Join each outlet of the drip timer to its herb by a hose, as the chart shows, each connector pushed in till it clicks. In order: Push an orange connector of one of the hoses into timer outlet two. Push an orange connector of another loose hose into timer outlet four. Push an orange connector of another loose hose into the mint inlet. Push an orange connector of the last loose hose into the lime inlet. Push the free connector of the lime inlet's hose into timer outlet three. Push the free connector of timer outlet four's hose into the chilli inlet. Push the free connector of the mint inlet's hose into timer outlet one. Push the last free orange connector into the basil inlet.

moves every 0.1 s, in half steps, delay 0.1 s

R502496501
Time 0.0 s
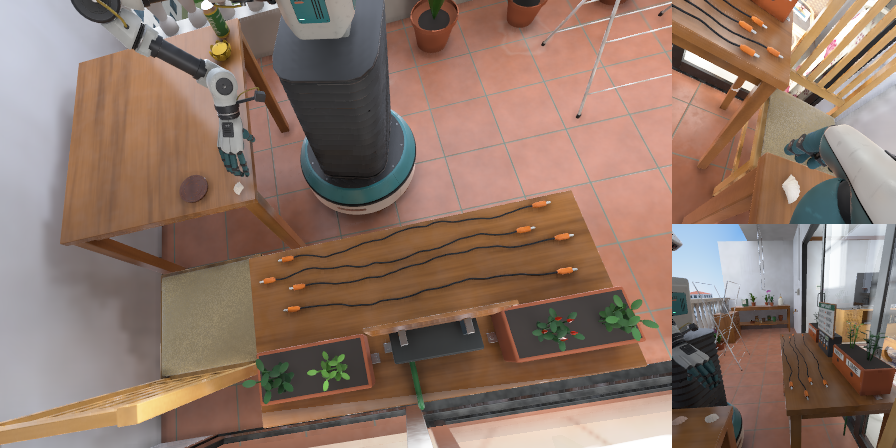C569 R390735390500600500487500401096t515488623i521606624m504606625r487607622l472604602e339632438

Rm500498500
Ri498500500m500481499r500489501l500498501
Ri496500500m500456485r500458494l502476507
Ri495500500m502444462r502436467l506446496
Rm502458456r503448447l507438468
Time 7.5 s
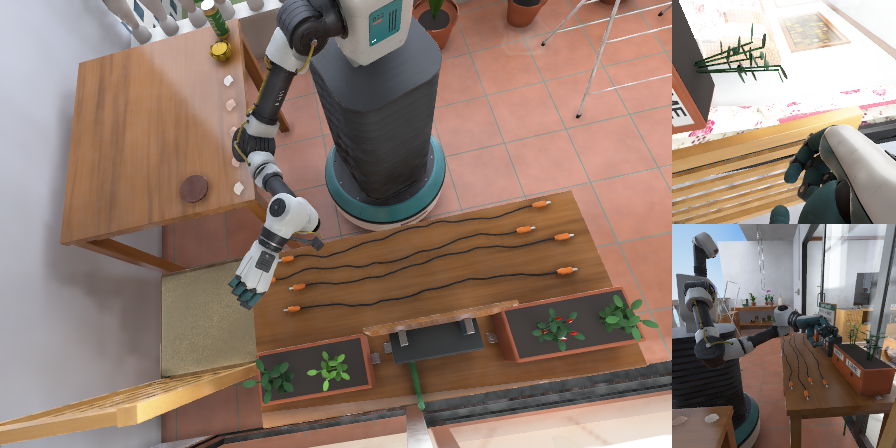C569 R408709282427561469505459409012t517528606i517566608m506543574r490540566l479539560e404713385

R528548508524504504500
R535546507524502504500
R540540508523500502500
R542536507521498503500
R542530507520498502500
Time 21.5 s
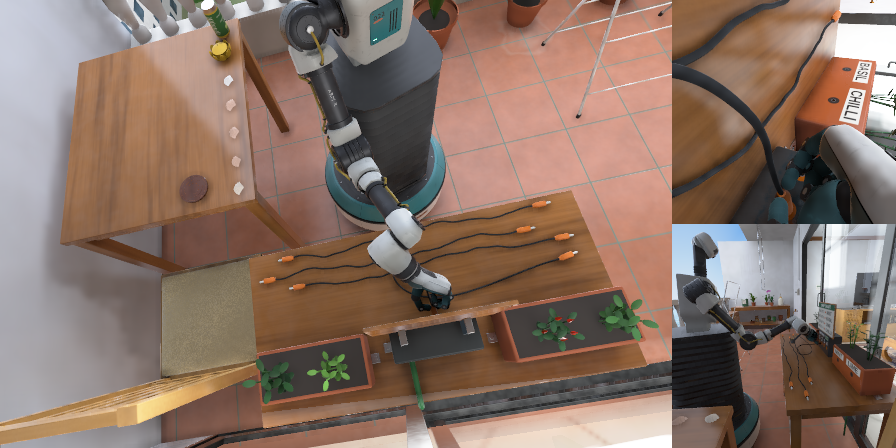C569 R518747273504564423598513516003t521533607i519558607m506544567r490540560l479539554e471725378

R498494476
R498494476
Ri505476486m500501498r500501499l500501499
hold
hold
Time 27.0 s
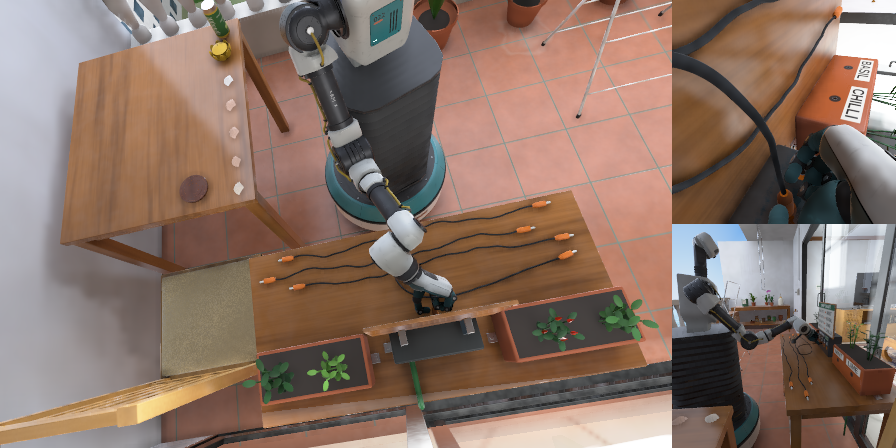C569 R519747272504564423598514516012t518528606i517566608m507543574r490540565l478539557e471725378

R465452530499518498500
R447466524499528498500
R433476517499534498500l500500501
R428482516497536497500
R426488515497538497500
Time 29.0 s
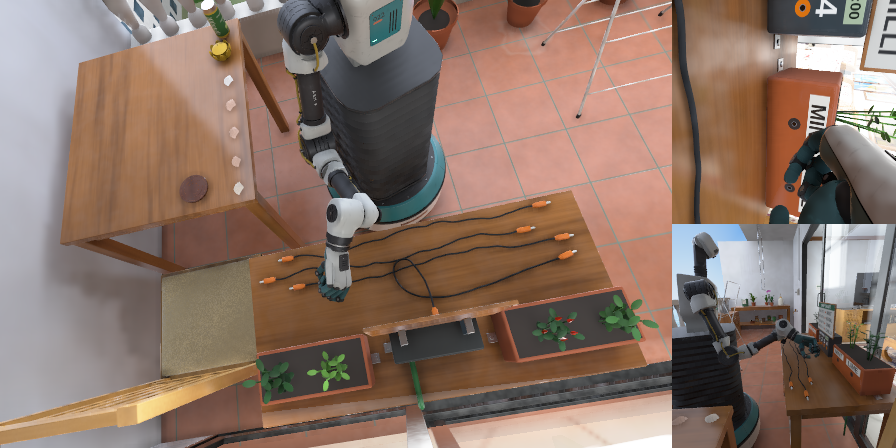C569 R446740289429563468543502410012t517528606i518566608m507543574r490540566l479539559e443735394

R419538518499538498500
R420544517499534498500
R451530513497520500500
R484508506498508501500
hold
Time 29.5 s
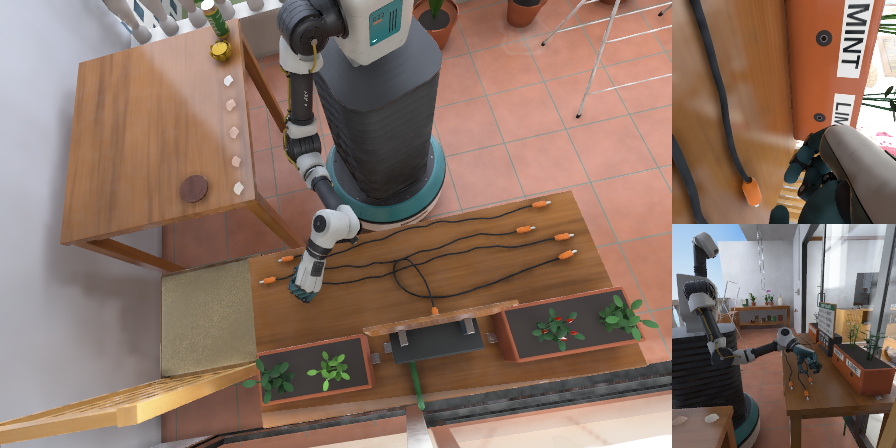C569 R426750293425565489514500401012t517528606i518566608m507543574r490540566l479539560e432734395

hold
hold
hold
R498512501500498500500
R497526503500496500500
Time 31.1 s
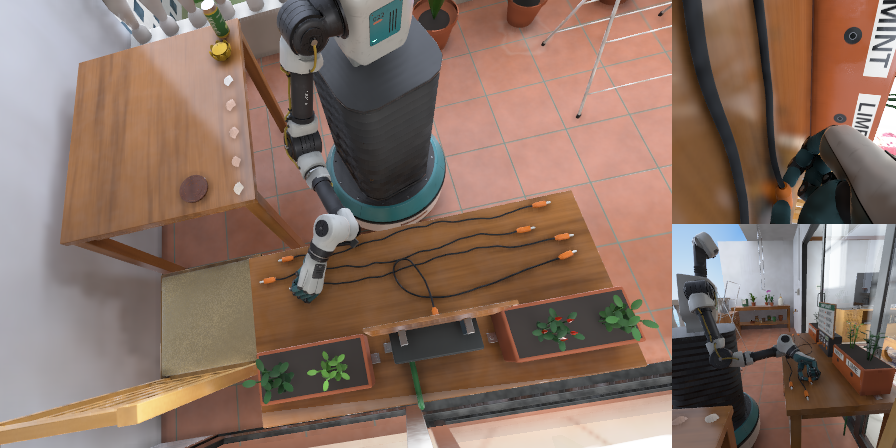C569 R426758293424564488515500401005t517533607i518560608m507543574r490540566l479539559e433734397

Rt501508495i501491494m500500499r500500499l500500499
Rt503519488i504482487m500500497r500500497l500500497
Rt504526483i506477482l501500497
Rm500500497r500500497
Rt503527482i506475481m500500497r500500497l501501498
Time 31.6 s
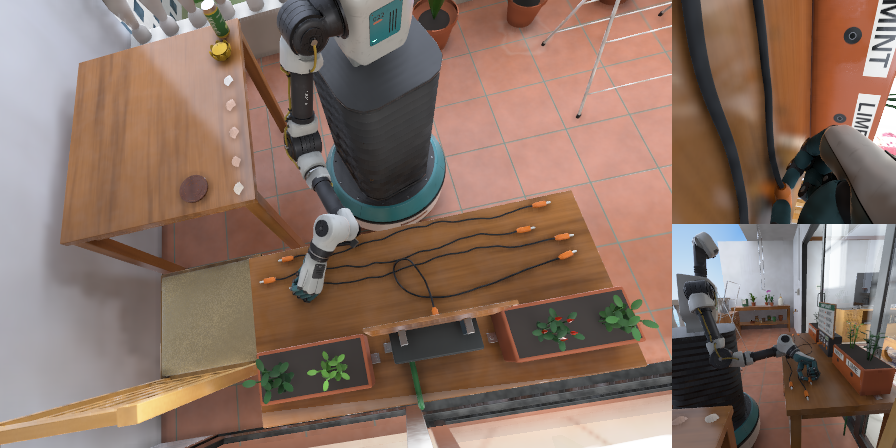C569 R426758293424564488515500401003t518533606i518558608m507543572r490540564l478539557e433734397

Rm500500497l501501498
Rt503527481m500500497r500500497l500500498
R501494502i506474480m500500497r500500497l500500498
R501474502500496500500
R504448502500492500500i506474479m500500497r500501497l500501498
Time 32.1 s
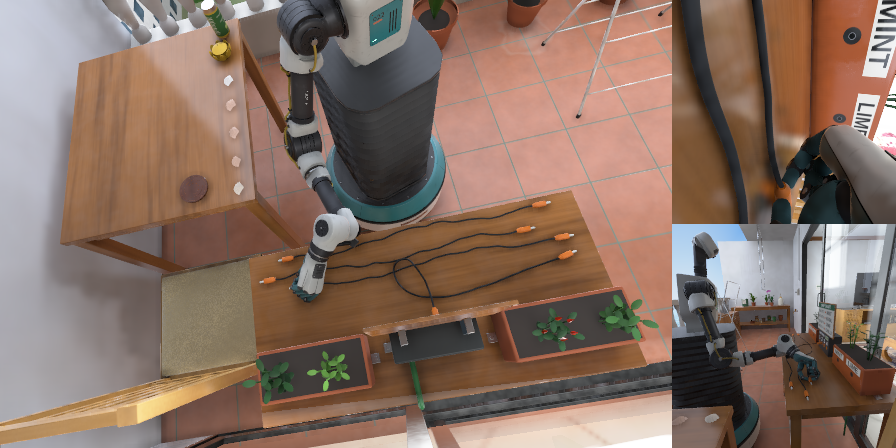C569 R426758293424564488515500401002t518534607i518559608m507544567r490540560l479540554e433734397

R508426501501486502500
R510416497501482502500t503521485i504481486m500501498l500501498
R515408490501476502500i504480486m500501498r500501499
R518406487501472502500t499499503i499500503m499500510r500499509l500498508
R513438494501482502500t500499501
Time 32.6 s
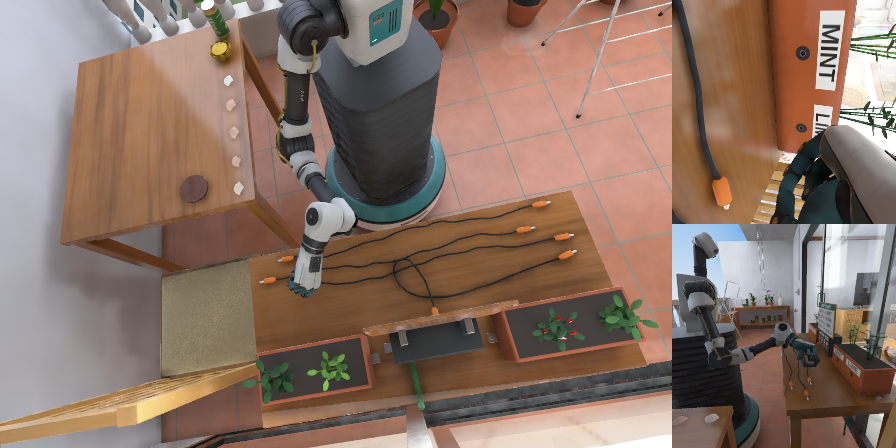C569 R429737291427564476532501405000t518542604i520550606m507544563r490541557l478541551e425730392

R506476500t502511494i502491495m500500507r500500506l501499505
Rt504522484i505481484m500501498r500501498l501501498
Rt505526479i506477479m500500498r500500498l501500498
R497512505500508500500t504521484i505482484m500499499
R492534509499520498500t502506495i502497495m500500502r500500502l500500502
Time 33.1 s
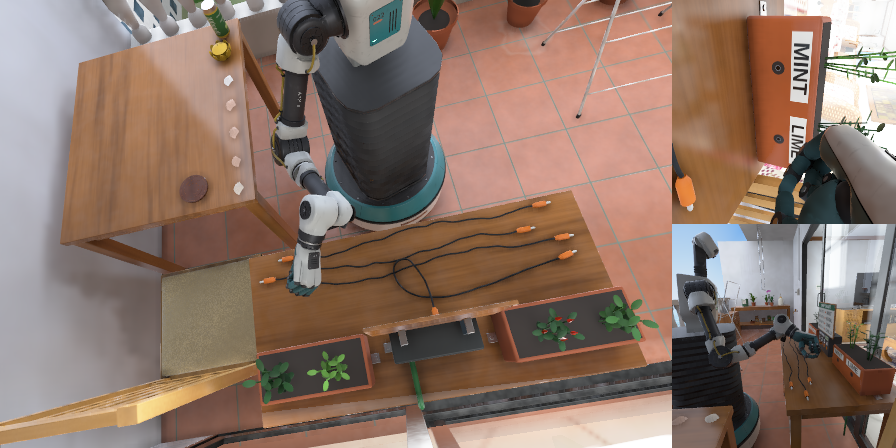C569 R430732290428564473537502407000t517541606i519551607m506544570r490541563l479540557e425730391

R491550511497526500500t500489500i499512500m500500502r500500502l500500502
R492552509497526500500t499485501i498517501m500500503
R492552509497528500500i497515503r500500502l500500502
R491550511497528500500m500500502l500500501
R494536508500520500500t500498500i499501500
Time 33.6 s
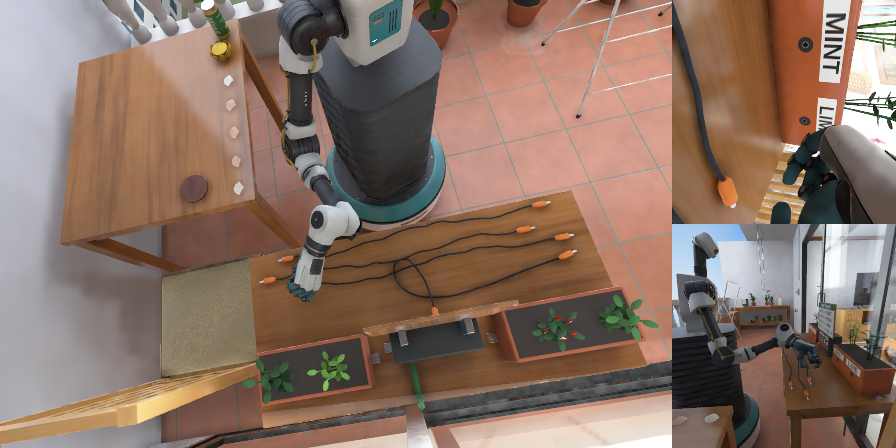C569 R427745292424564488516500401011t517529606i518566607m506543573r491540565l479539559e433733393

R497514505
R500498503
hold
Rt500501500i500499500
hold
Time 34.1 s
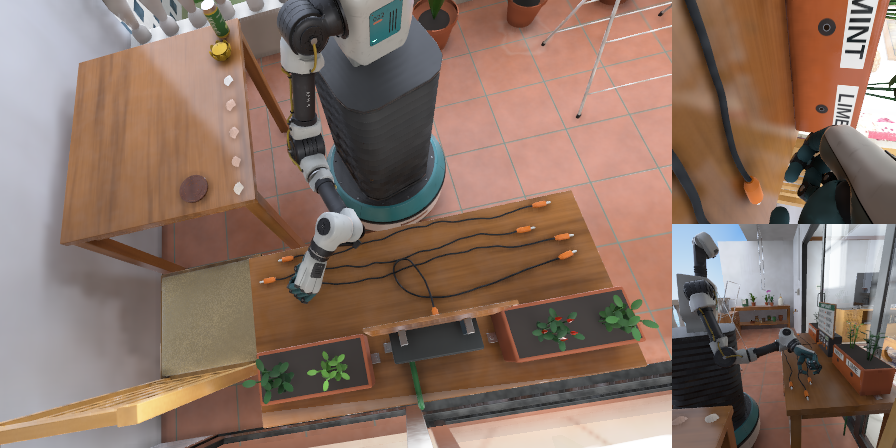C569 R426750294423564495507500400013t517527606i517566608m506543574r491540566l479539560e436734393

hold
R500496500
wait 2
R500510506499496498500
R500524506499492498500
R500532506
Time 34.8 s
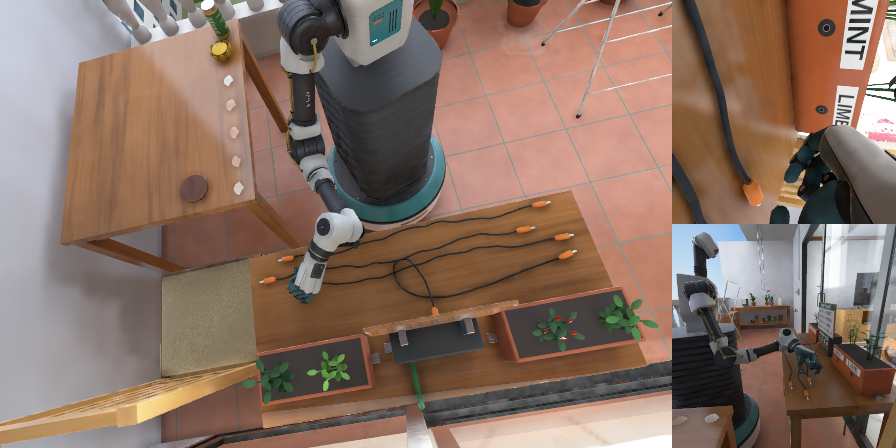C569 R426751293424564494508500400012t517528606i518566608m506543574r491540566l479539560e435734394

R500530503
R500518503
R500504503
hold
Rt500504500i500495500
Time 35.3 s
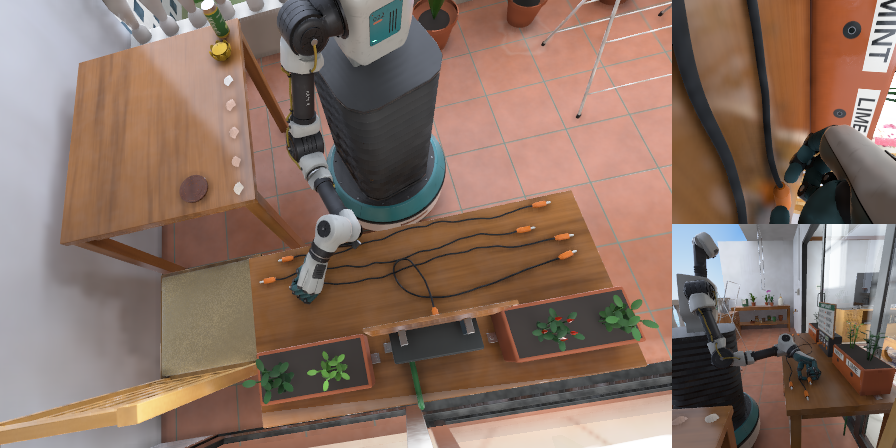C569 R426758294424565492511500401012t517528606i518566608m506543574r491540566l479539560e434735396

hold
R501496502
Rt501503500i501495500
Rt500502500i500495500
Rt500502500i500495500
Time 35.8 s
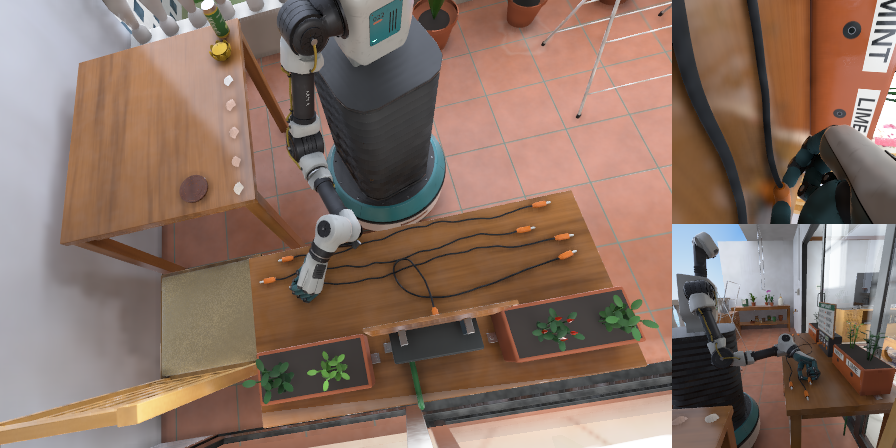C569 R426758294424565492511500401005t517532606i518560608m506543574r491540566l479539560e434735396

Rt501502498i501496498m500500499
Rt502513492i503487491m500500497r500500497l500500498
Rt503523485i505479483
Rt503525483i505477481m500500497l501500497
Rt503527482i506475480m500500497r500500497
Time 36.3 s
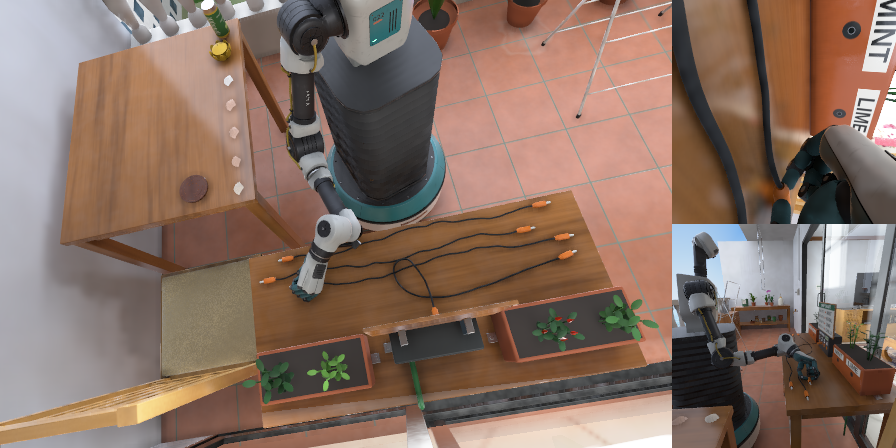C569 R426757294424565492511500401003t518533606i518558608m506543572r491540564l479539558e434735396

Rm500500497l501501497
Rm500500497r499500497
Ri506474479m500500497r499500497l500500498
Rt504526481m500500497l500500498
R500494503498498501500m500500497r500501497l500500498
R501472502498496501500
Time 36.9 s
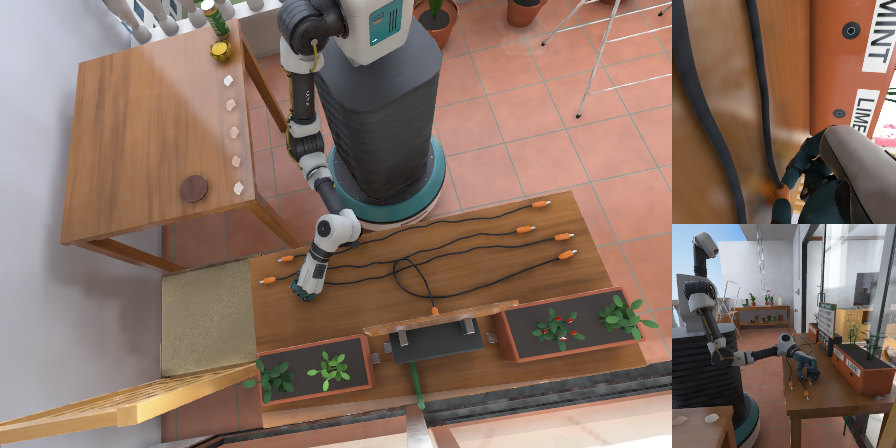C569 R426757294424565492511500401002t517534606i518559608m506543567r490540559l479540554e435735396

R504446502500492500500m500501498r500501498l500501498
R509424498500486500500
R512416495501480502500
R515406490503474503500m500501499r500501499l500501499
R521402488503468503500
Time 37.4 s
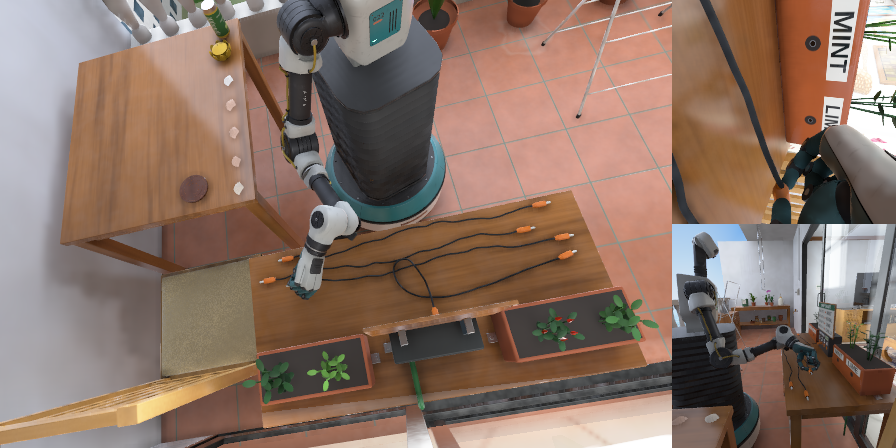C569 R427744293425564484521500402003t518534607i518559609m506544564r490541557l478541551e430733394

R527410488500466503500
R530426493501466502500r500502499
R536452499503466503500
R545474504503464503500
R550496510503462503500
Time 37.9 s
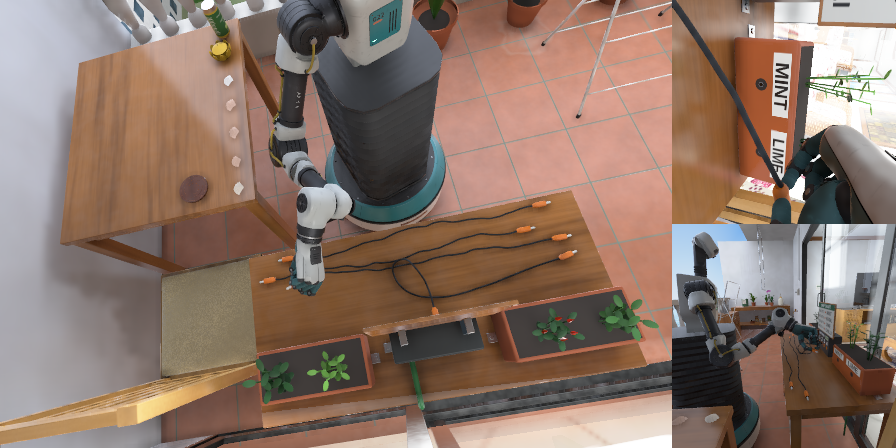C569 R435724289431562463550503413003t518534607i518559609m506545563r490543555l478542551e424728389

R553508513501462502500
R556514513501462502500
R556514513503462503500
R556514513503462503500
R556516513501462502500
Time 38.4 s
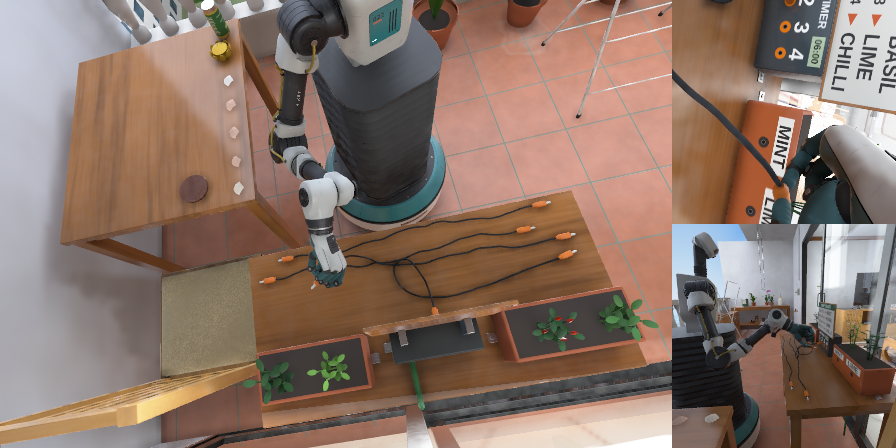C569 R449726291446562442576506436003t518534607i518559609m506545563r490543555l478542551e423730394

R554516515501462502500
R554514515501464502500
R556516513503462503500
R554516512503462503500
R555516509503462503500
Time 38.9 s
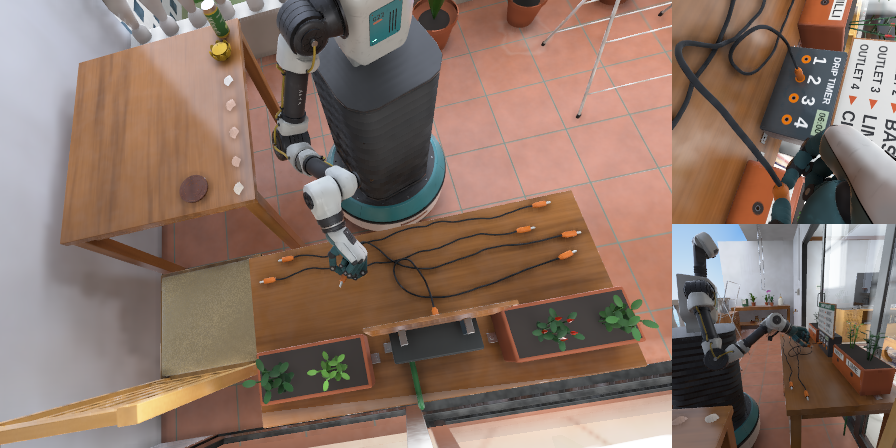C569 R465731294467561428594510466003t518534607i518559609m506545563r490544555l478542551e425732397

R558518504501464502500
R559524490501466502500
R559530474501468502500
R559534458503472503500
R557536447501476502500
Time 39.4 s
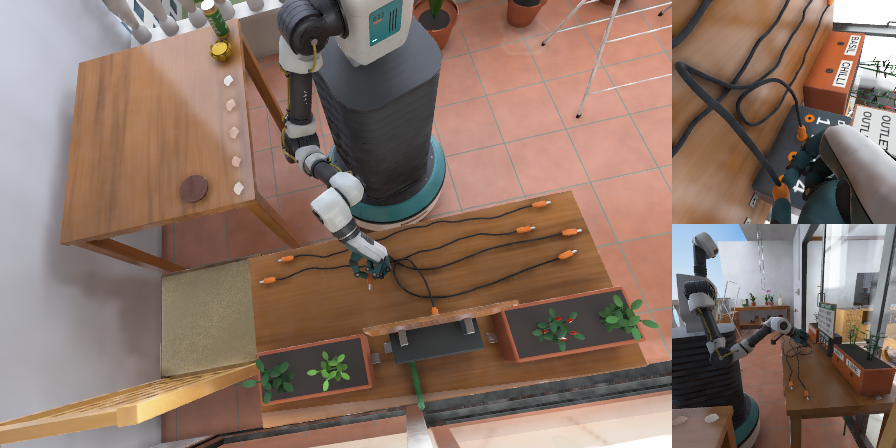C569 R481738292490562422599512498003t518534607i518559609m506545563r490544555l478542551e433733394

R552532441503480500500
R542526441501484502500
R532516445500488500500
R520508452
R510500471500498500500
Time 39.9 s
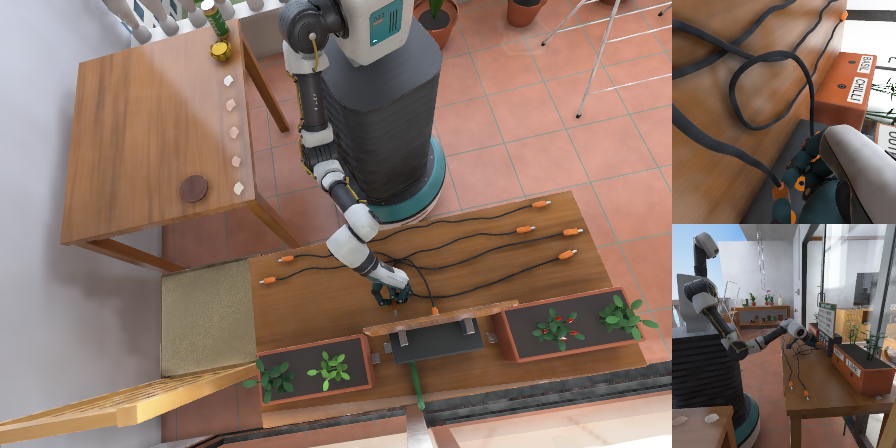C569 R494747276503563423598514515003t518534607i518559609m506545563r490544555l478542551e448729381

hold
hold
hold
hold
hold
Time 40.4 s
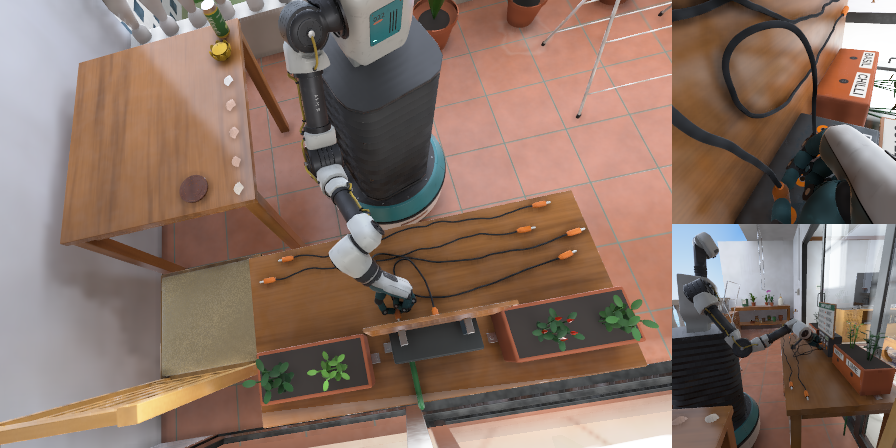C569 R496747272504563423598514516003t518534607i518559609m506545563r490544555l478542551e450727378

hold
hold
hold
R502492499503498500500
R502490496507496502500
R502490493
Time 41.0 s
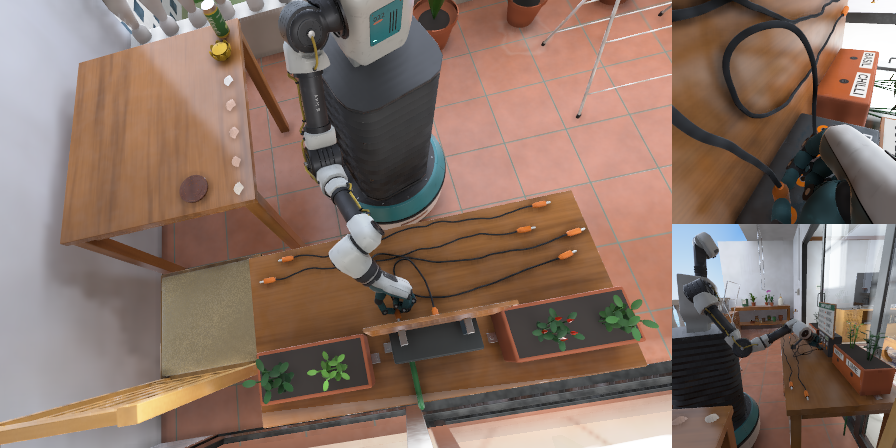C569 R496747272504564423598514517003t518534607i518559609m506545563r490544555l478542551e450727377

R503494495
R502496493
R502494493
R502494493
R502496493
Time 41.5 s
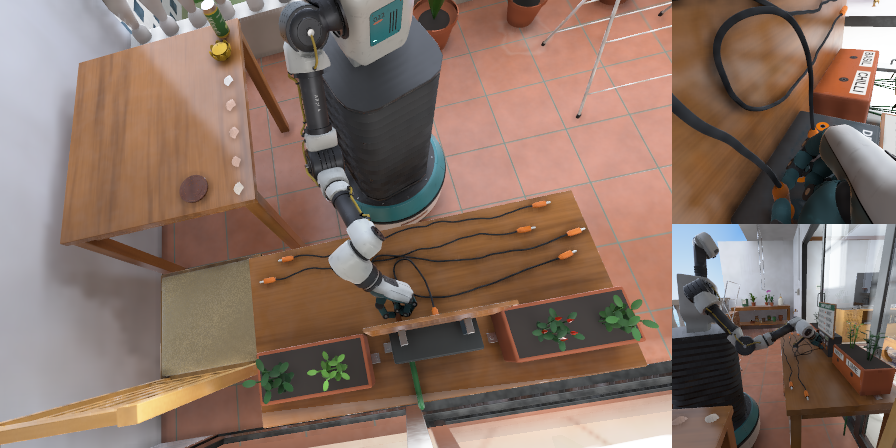C569 R496747269505566425597514518003t518534607i518559609m506545563r490544555l478542551e452725374

hold
hold
hold
R501496489
R502496480
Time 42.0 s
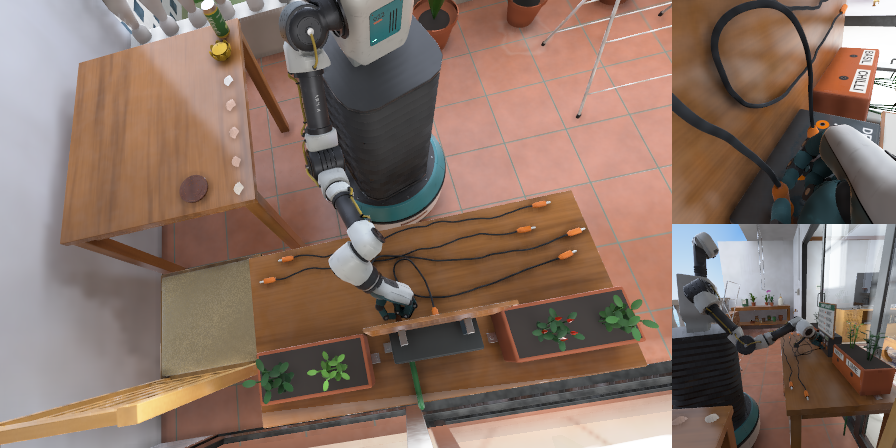C569 R496747269505566425597514518003t518534607i518559608m506545563r490544555l478542551e452724373

R504494476
R502494477
R501496473
R501496473
R501498476i506475482
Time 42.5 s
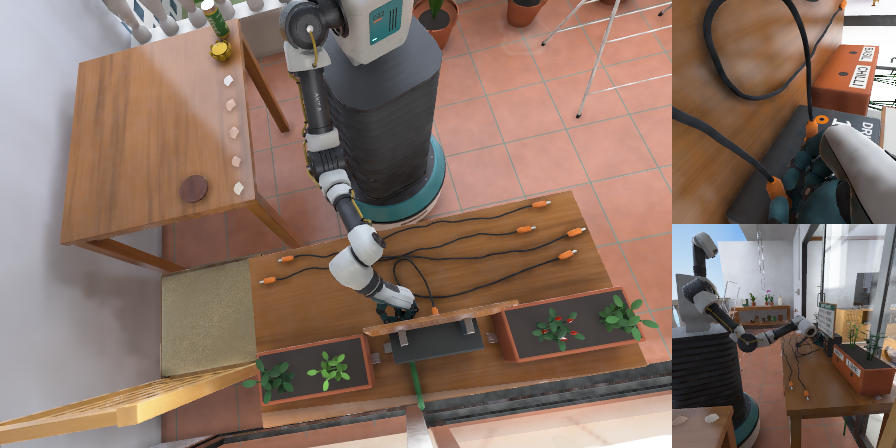C569 R497746266505567426597514519003t520534606i518558607m506545563r490544555l478542551e454722370

hold
hold
hold
hold
hold
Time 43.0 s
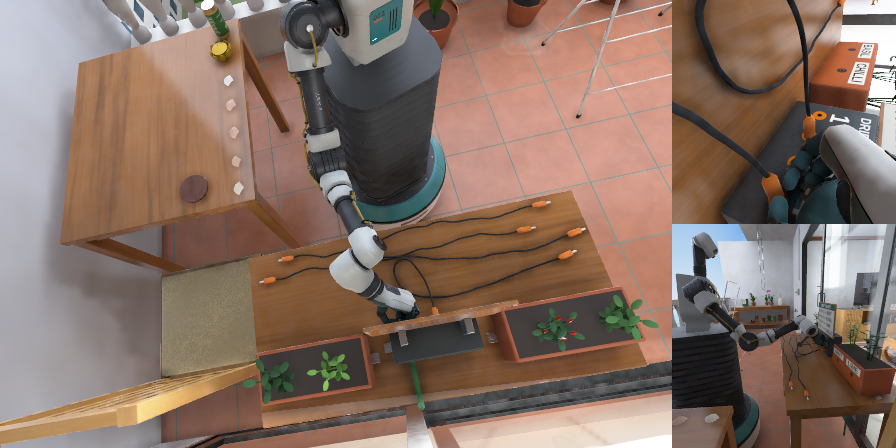C569 R497746265505566425597514519002t521534606i519557606m506545563r490544555l478542551e454721369

R498504501t500517490i503484492
R497504513t500503499i501497499
R497506513t500498500i500502500
R496506514t501496500i500504499
R494506524497502500500t501495501i499504500
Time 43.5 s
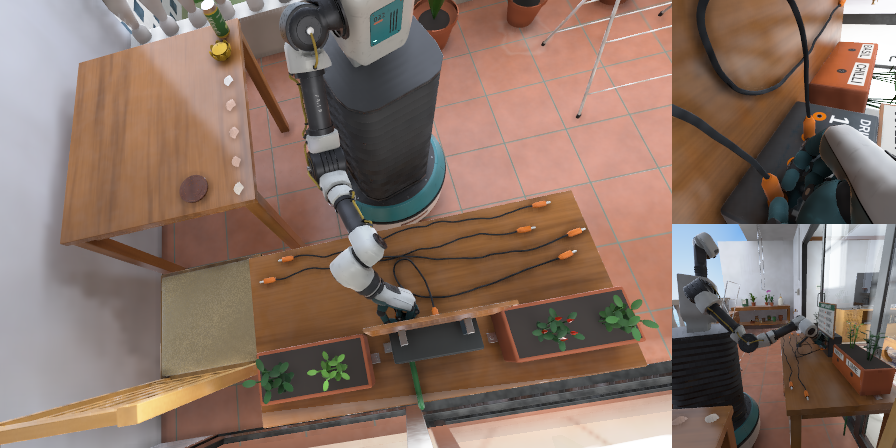C569 R497746265505566425597514518003t520534607i519558606m506545563r490544555l478542551e454722371

R493500532493502498500t501497500
R495500525494502500500
Rt499500499i500501501m500499504r500498504l501499503
Rt498500499i500502501m500500506l500499503
Rt497500499m500500506r500498507l501498506
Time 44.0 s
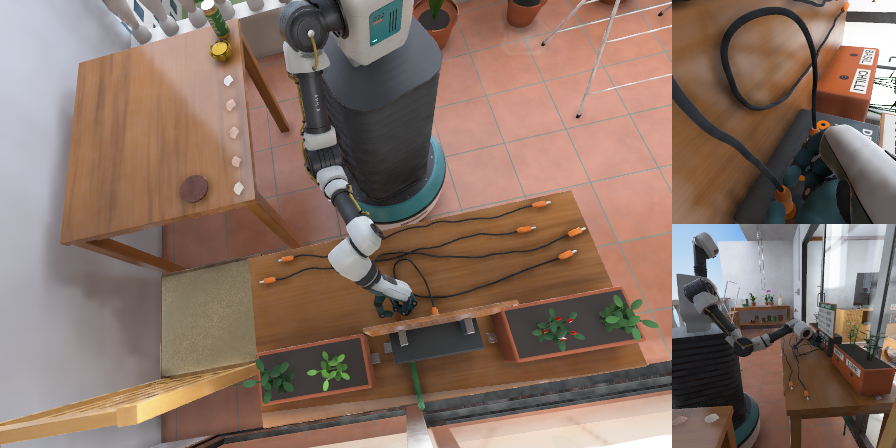C569 R495747270504563423598514516009t521529607i518562606m506545564r490543556l478542551e451726376

Rt497500500m500500506l500499504
Ri499501501m500499505r500500502l500500503
Rm500499504r500500502l500500502
R501498504
hold
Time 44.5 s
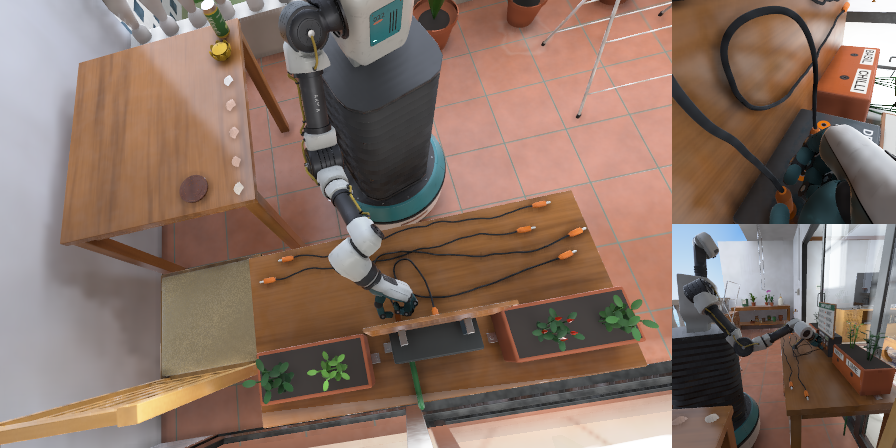C569 R495747270504563423598514516010t518529606i518564608m506544573r490541563l478540557e451726376

Rr499500502l500500501
Rm500500501
hold
R501496504r500499501l501499501
R498496507
R498496507t500505500i501495500
R500496506
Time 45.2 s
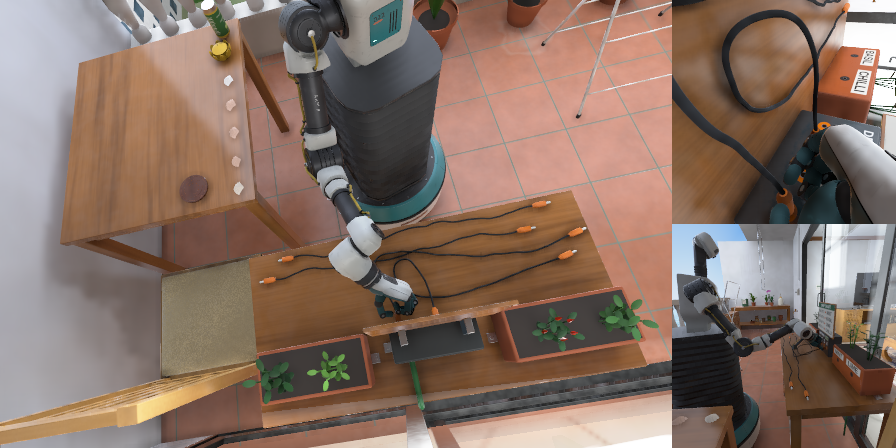C569 R495748271504564423598514516010t518529606i518564608m507543574r490540566l479539560e450727377

Ri501495500
Rt500502500i500495500
Rt500499500i500499500
Rt501506496i502492495m500500498r500500499l500500499
Rt502516490i504484489m500500497r500500497l500500497
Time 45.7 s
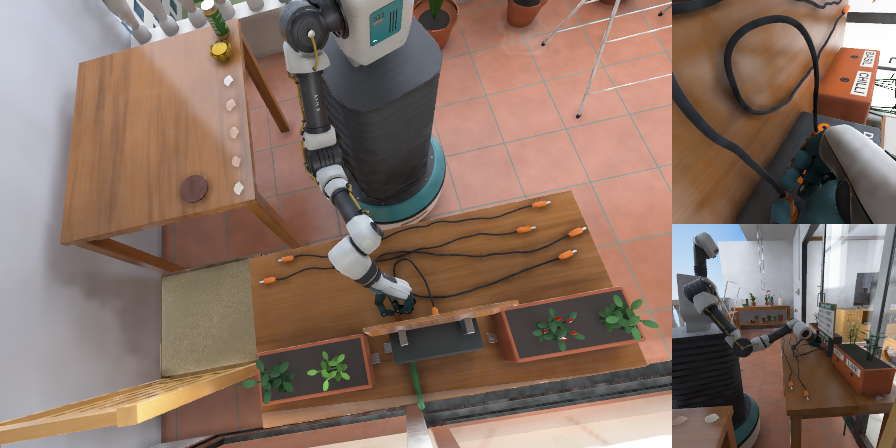C569 R495748271504564423598514516003t518533607i518559609m507544574r490540566l479539560e450727377

Rt503524484i505478483m500500497l501500497
R502494496t503525483i505478483m500500497r500500497
R504492486t503523485i505480486m500500497r500500497l501501497
R506488482t503520489i504482490m500500497
R506486476t503521488i504481490m500500497r500500497
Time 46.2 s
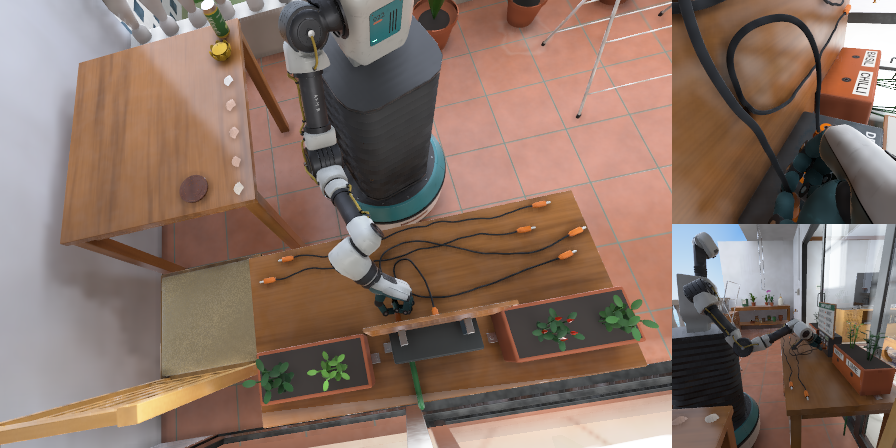C569 R495748271504564423598514517000t519539602i520552602m507544570r490540562l479539556e450727377

R505488472m500500497r500501497l500500498
R506486466m500500497l500500498
R506484466t502520489m500500497r500501497l500500498
R506484466m500500497l500501498
Rt502519491i503482492m500501498r500501498
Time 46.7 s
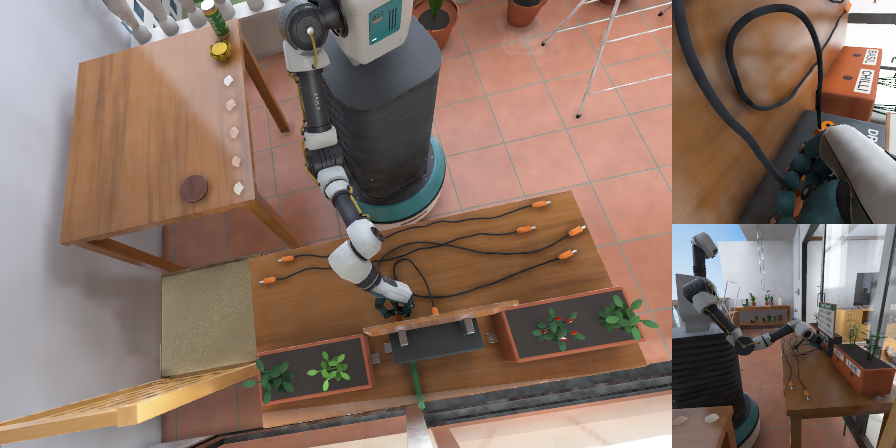C569 R495749269504565424598514517000t520540600i520552601m507544565r490541558l479540553e452725375

R504482468i503482493
Rm500501499r500501499l500501499
Rr499502499
hold
R505484475t501517493i502485495m500500501r500501501l500500501
R505484488t499507500i500495501m500499505r500499504l501498502
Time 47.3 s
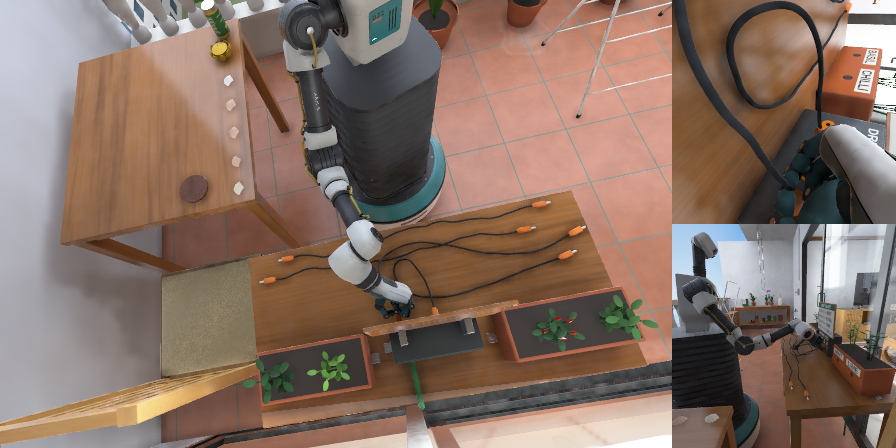C569 R495749269504564424598514517000t520540600i520552600m507545563r490543556l478542551e452725374

R505486493t498494506i498508506m500499509r500498507l501498505
Rt498490507i497512507m499500507r500498508l501498507
R504486492t498489507i497514507m499500505
R501488504t498490504i498512504m500499503r500499503
R500494516t499497501i499504501m500499503r500500502l500500502
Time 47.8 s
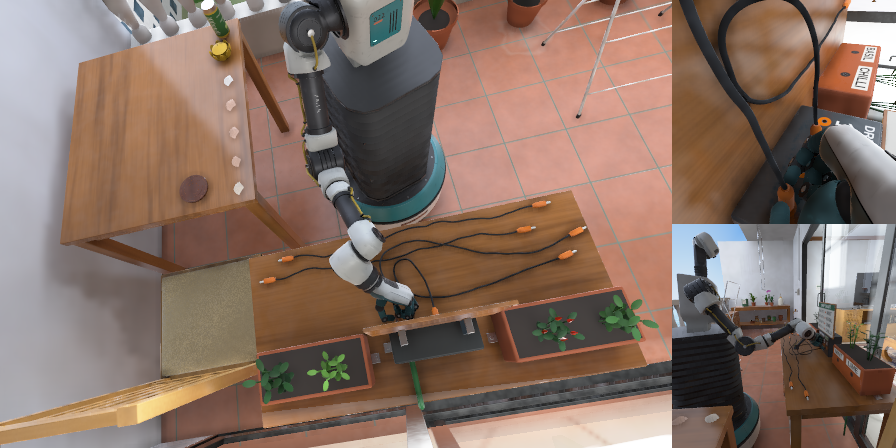C569 R496748268504563423598514516010t517530607i517564608m506544572r490541565l479539558e452725375

R500494513t500501499i500499499m500500502
Rr500500501
hold
Ri500498500
R498498504i500499500
R496500508
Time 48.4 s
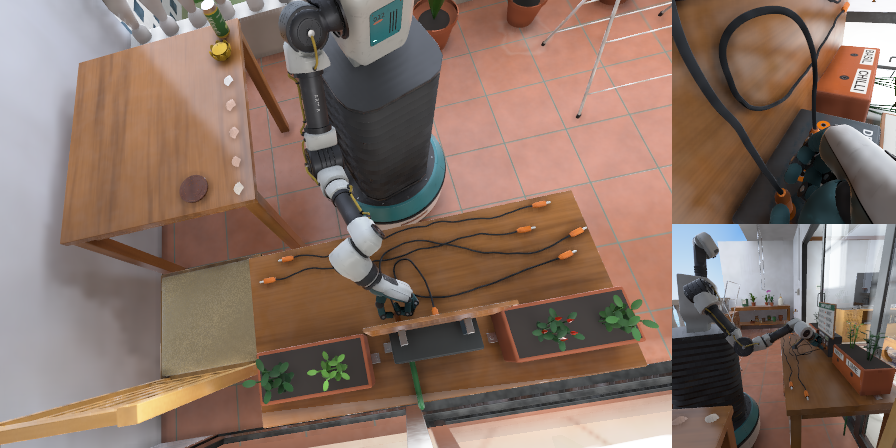C569 R496747270504563423598514516010t517529607i517565608m506543574r490540566l479539560e451726376

R495500509t501504500i501495500
hold
R500494503500500500500t500504500i500495500
Ri501494500
Rt500502500
